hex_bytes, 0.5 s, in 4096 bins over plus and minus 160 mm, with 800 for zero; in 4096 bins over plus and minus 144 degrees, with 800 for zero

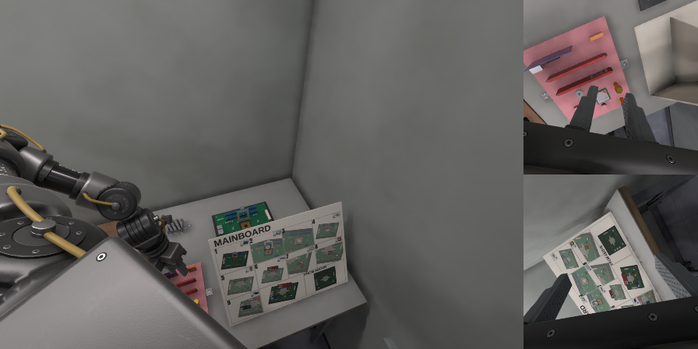R 262 644 74, -6 51 86, -16 84 -51, 110. L -246 668 296, 21 98 -5, 94 -22 -25, 34. Base. Head 34 43. Camera 1624, 0 69 73, 100 0 0

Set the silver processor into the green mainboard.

8008008008008008000004A0812C1289383065CB14800800800800800
